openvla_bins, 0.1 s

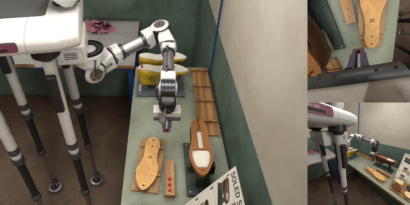R 55 113 1229, 1 75 67, -100 -1 2, 9. Base. Camera 1041, 0 -74 -67

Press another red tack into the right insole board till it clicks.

126 111 141 128 128 128 1 128 128 128
